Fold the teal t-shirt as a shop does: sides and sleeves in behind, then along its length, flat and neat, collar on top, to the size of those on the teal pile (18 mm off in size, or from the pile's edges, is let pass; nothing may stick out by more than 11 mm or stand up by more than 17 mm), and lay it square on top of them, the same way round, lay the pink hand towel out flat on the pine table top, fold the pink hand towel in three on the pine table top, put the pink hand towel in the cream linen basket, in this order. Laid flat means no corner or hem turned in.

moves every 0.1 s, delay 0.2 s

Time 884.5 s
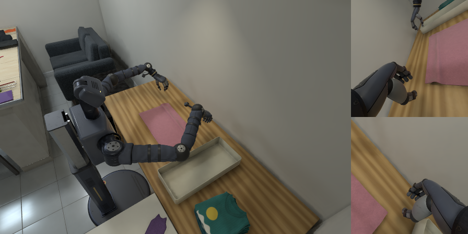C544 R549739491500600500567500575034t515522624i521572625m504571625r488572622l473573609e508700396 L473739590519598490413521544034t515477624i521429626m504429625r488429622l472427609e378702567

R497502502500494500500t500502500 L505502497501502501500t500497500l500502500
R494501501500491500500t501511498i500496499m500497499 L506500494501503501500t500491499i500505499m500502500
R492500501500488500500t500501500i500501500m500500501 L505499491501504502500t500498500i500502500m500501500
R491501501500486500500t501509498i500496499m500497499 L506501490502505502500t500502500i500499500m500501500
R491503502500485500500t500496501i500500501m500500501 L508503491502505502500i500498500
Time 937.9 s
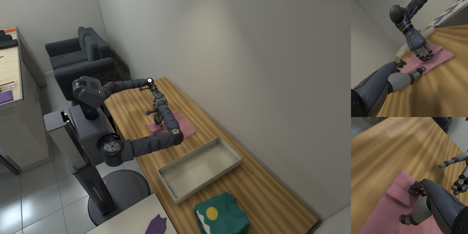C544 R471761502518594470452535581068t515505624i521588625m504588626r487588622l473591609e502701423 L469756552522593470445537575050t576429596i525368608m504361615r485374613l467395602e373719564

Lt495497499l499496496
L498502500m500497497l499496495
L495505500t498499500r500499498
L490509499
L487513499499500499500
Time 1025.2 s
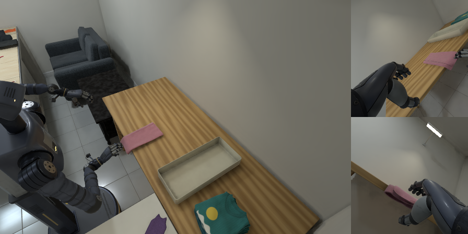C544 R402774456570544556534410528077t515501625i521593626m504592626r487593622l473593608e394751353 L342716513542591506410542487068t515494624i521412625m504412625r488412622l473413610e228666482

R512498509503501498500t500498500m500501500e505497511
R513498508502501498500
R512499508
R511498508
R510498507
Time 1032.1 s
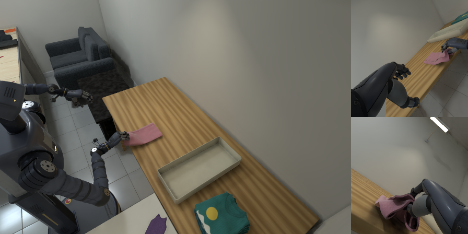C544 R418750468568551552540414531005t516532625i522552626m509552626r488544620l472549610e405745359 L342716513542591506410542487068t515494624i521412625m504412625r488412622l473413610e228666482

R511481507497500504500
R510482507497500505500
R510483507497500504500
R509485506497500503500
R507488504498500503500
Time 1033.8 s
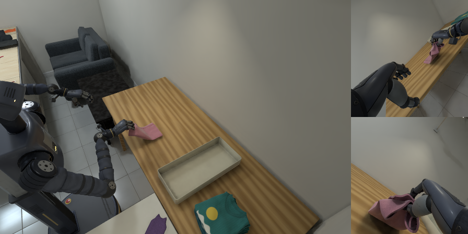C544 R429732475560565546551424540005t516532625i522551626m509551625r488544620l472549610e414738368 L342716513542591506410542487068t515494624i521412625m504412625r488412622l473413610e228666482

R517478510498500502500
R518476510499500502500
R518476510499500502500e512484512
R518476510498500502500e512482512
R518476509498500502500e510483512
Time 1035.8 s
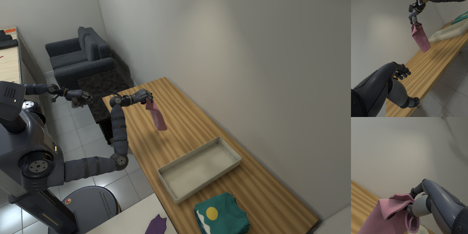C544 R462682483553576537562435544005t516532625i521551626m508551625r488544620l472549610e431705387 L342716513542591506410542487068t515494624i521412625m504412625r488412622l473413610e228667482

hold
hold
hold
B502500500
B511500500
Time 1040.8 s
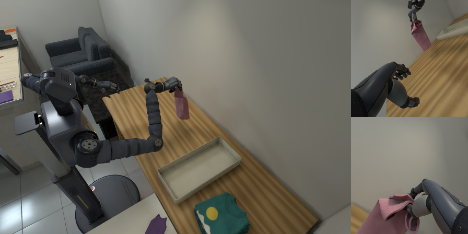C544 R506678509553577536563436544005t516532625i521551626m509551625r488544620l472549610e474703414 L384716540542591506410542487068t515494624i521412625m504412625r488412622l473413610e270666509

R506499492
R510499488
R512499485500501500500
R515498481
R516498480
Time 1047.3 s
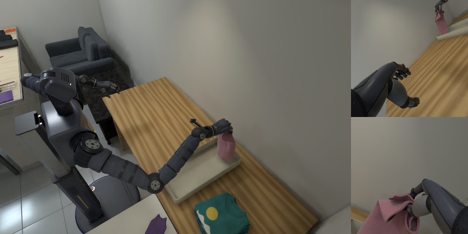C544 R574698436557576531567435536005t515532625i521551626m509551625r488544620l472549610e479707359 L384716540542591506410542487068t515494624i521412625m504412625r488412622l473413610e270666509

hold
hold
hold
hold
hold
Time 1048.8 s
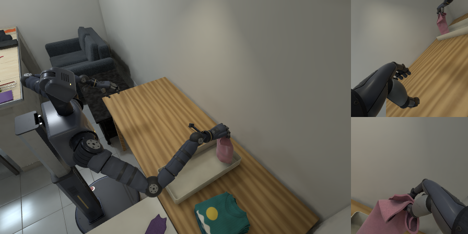C544 R572706434556577530567436537005t515532625i521551626m509551625r488544620l472549610e476711356 L384716540542591506410542487068t515494624i521412625m504412625r488412622l473413610e270666509

R489511493
R489510493499499501500
R489510493
R489511493
R490510493500499501500
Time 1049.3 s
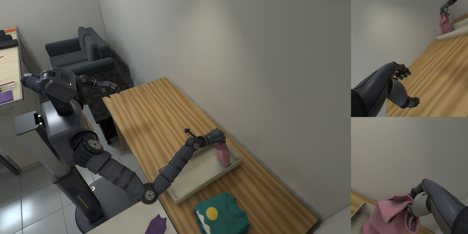C544 R566712430555577531568437538005t515531625i521551626m509551625r488544620l472549610e472714349 L384716540542591506410542487068t515494624i521412625m504412625r488412622l473413610e270666509

R490510493499499501500
R489510493499499501500
R489510493
R490510493500499502500
R490510493
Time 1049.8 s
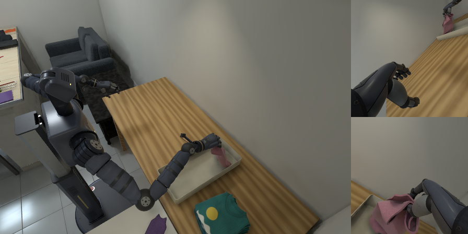C544 R560718426554578531568438540005t515531625i521551625m508551625r488544620l472549610e467716342 L384716540542591506410542487068t515494624i521412625m504412625r488412622l473413610e270666509

R489510493499499501500
R489511494
R490510493499499501500
R490511493
R490511494
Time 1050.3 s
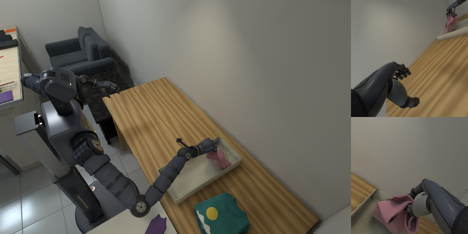C544 R554724422552580531568439541004t515531625i521551625m508551625r488544620l472549610e463717336 L384716540542591506410542487068t515494624i521412625m504412625r488412622l473413610e270666509

R490511494500499501500
R490510493e493496488
R490510493499499501500
R490511493
R490511494
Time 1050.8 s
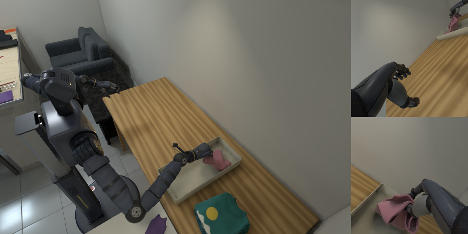C544 R548730419551580532568440542004t515531625i521551625m508551625r488544620l472549610e458716330 L384716540542591506410542487068t515494624i521412625m504412625r488412622l473413610e270666509

R490511494500499501500
R490511494
R491510494499499501500
R492509495
R494507496
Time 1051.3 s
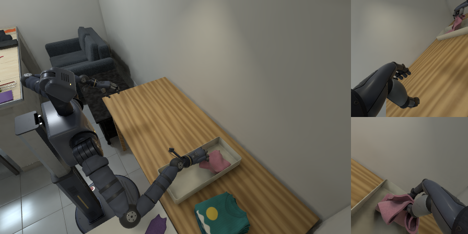C544 R543736415549581532568442544004t515531625i521551625m508551625r488544620l472549610e453717325 L384716540542591506410542487068t515494624i521412625m504412625r488412622l473413610e270666509

R495506497
hold
hold
hold
hold
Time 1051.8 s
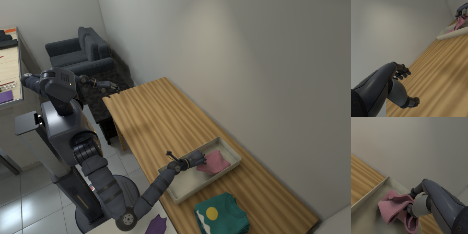C544 R540740413548582531568442545004t515531625i521551625m508551625r488544620l472549610e451717323 L384716540542591506410542487068t515494624i521412625m504412625r488412622l473413610e270666509

hold
R498502498
R496504497499500501500
R494506496499500502500
R493508494499500502500
R492510493498500502500
R491510493498500502500
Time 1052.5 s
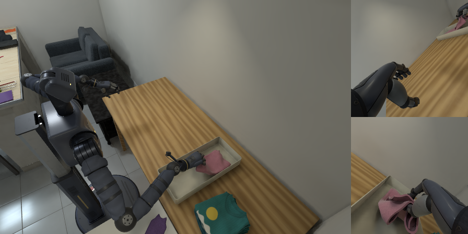C544 R538741412547583531569444545004t515531625i521551625m508551625r488544620l472549610e450717322 L384716540542591506410542487068t515494624i521412625m504412625r488412622l473413610e270666509

R490510493499500503500
R490511492499500503500
R491510492498500502500
R490510492498500502500
R490510492498500503500
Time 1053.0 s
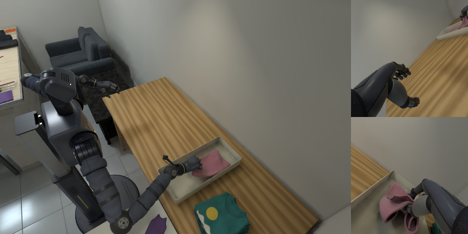C544 R533747408544585529571448546004t515531625i521550625m508551625r488544620l472549610e446716319 L384716540542591506410542487068t515494624i521412625m504412625r488412622l473413610e270666509

R490510493498500503500
R491509493498500503500
R492508494
R493506495499500502500
R495505496
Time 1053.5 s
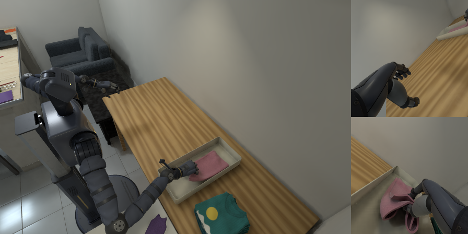C544 R528753403540588526574453548004t515531625i521550625m508550625r488544620l472549610e443714315 L384716540542591506410542487068t515494624i521412625m504412625r488412622l473413610e270666509

R498502498
hold
hold
R500502499499500501500
R500504498499500502500
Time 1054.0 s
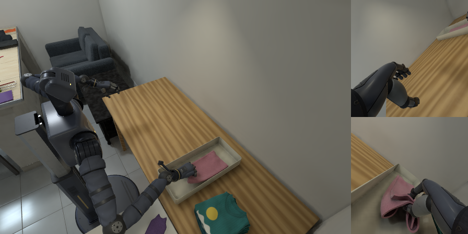C544 R526755402538589525574454549004t515531625i521550625m508550625r488544620l472549610e441713314 L384716540542591506410542487068t515494624i521412625m504412625r488412622l473413610e270666509

R500506499
R500508500
R500508500
R500507500
R500505500
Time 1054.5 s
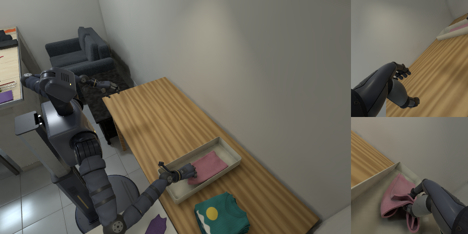C544 R525758401537590524575456549004t515531625i521550625m508550625r488544620l472549610e441714314 L384716540542591506410542487068t515494624i521412625m504412625r488412622l473413610e270666509

R500504500
hold
hold
hold
R500500500499500501500t504540481i498484492m497491496r500502500l500502500
R500501500t502520492i500504500m496504499r499511502l498512501
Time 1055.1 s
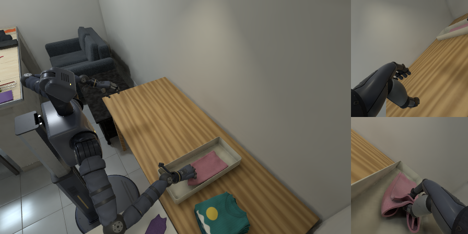C544 R525760401537590524575456549004t515531625i521550625m508550625r488544620l472549610e440716315 L384716540542591506410542487068t515494624i521412625m504412625r488412622l473413610e270666509

R500501500499500501500t500495498i501520501m497520502r498529503l499524501
Rt500484499i500522500m498522500r499529501l500523500
Rt500478500i499519498m498517499r500521500l502518499
Rt500485501i499513499m499512499r501510499
Rt500495500i500506500m500506500l501506499
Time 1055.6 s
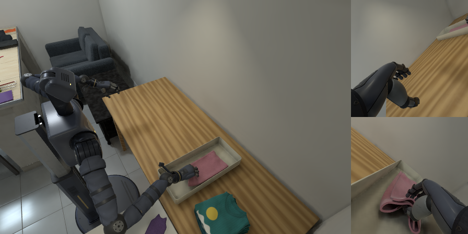C544 R525761401536590523576457550031t515524624i522570626m505570626r487572622l471573610e441715315 L384716540542591506410542487068t515494624i521412625m504412625r488412622l473413610e270666509

Rt500501500i500501500m500502500
R499500499t500502500i500499500
R498500498
R497499498
R496499498
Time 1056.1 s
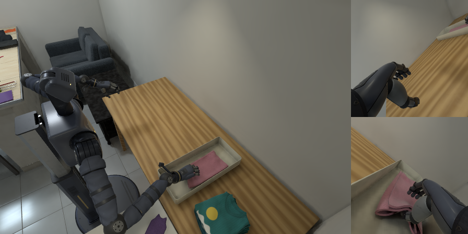C544 R525761401536591523576458550047t515516624i521578625m504578625r488579622l472581609e441715315 L384716540542591506410542487068t515494624i521412625m504412625r488412622l473413610e270666509

R495500497
R495500497
R494500496
R494499496
R493498496
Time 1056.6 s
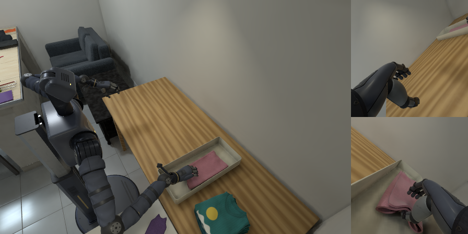C544 R523761399536591523576457550047t515516624i521578625m504578625r488579622l472581609e439714313 L384716540542591506410542487068t515494624i521412625m504412625r488412622l473413610e270666509

R494497496
R494497496
R494496496
R495494497
R496493498
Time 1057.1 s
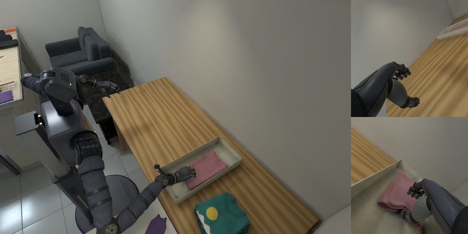C544 R519759397536590523576457550047t515516624i521578625m504578625r488579622l472581609e436712311 L384716540542591506410542487068t515494624i521412625m504412625r488412622l473413610e270666509

R497490498e501488494
R497488498
R498487499
R499486499
R499485500
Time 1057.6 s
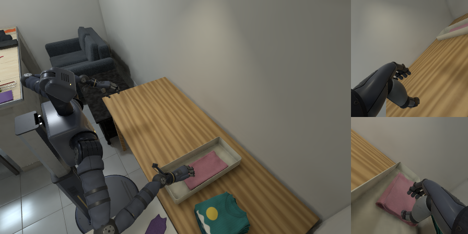C544 R517754396536590523576457550047t515516624i521578625m504578625r488579622l472581609e435708308 L384716540542591506410542487068t515494624i521412625m504412625r488412622l473413610e270666509

R500486500
R500492500
R500497500
hold
hold
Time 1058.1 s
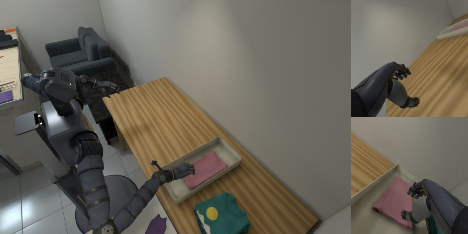C544 R517748396536591523576458550047t515516624i521578625m504578625r488579622l472581609e436703307 L384716540542591506410542487068t515494624i521412625m504412625r488412622l473413610e270666509

R500493500t500495500i500504500m500505500r500504500l500504500
R500485502t500487500i500513500m500513500r500513500l501509500
R499477504t500479500i500521500m500520500r500519500l501514497
R499471505t500478499i500523499m500522500r500523499l500516494
R498470508t500484498m500516500l500511495
R497472511500499500500
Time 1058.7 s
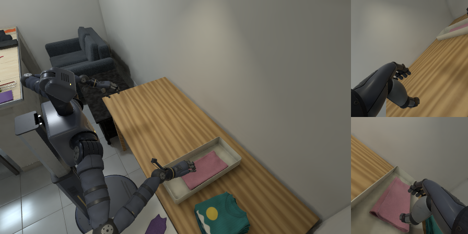C544 R517740397536590523576457550080t515500625i521595626m504594625r488594622l473592608e438698306 L384716540542591506410542487068t515494624i521412625m504412625r488412622l473413610e270666509

R496476513500497500500l499507497
R496479514500496500500t500499500l499504498e513482503
R495481517500496500500
R494482521500495500500
R493483524500495500500
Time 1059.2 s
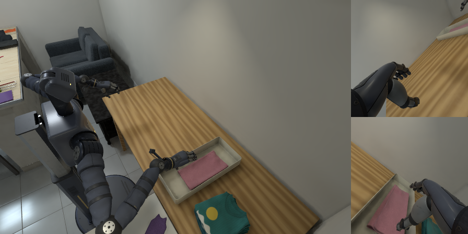C544 R515727403535590524574457552096t515488623i521606624m504606625r488606621l472603603e443691306 L384716540542591506410542487068t515494624i521412625m504412625r488412622l473413610e270666509

R491484527500495500500
R490485529500496500500
R490486532500496500500
R488488535500495500500e526454526
R487490538500495500500
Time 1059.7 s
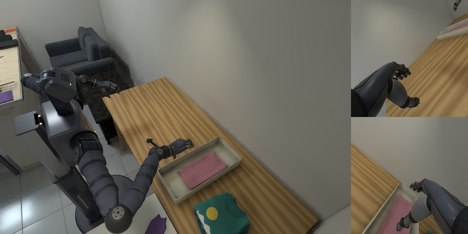C544 R510718416533591527569458559096t515488623i521606624m504606625r488606621l472604602e455674312 L384716540542591506410542487068t515494624i521412625m504412625r488412622l473413610e270666509

R486492541500495500500
R485492542501495500500
R486494541501496500500
R487496538500497500500
R489498531500497500500
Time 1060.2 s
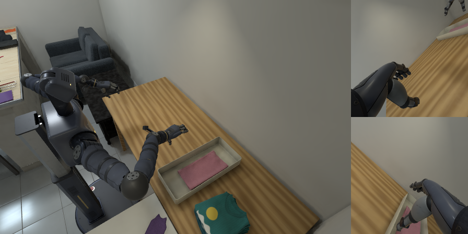C544 R503712438530591530563458565096t515488623i521606624m504606625r488606621l472604602e469652331 L384716540542591506410542487068t515494624i521412625m504412625r488412622l473413610e270667509

R492499522
R496500511501499500500
hold
hold
hold
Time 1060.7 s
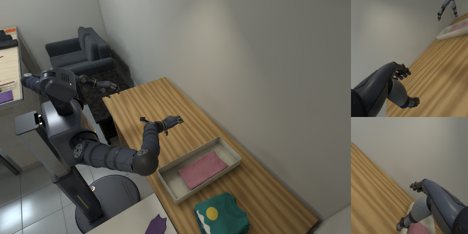C544 R498712453529591531561458567096t515488623i521606624m504606625r488606621l472604602e476646347 L384717540542591506410542487068t515494624i521412625m504412625r488412622l473413610e270667509

hold
hold
hold
hold
hold
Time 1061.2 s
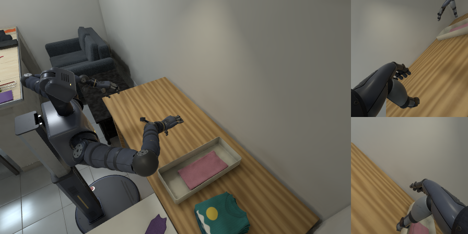C544 R498711453529590532560457567096t515488623i521606624m504606625r488606621l472604602e476646347 L384716540542591506410542487068t515494624i521412625m504412625r488412622l473413610e270667509

hold
hold
hold
hold
hold
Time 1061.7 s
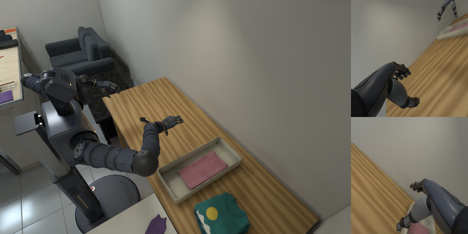C544 R498712453529590532560457567096t515488623i521606624m504606625r488606621l472604602e476646347 L384716540542591506410542487068t515494624i521412625m504412625r488412622l473413610e270667509

hold
hold
hold
hold
hold
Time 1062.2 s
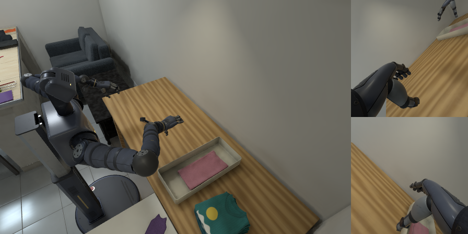C544 R498712453529590532560457567096t515488623i521606624m504606625r488606621l472604602e476646347 L384716540542591506410542487068t515494624i521412625m504412625r488412622l473413610e270667509

done
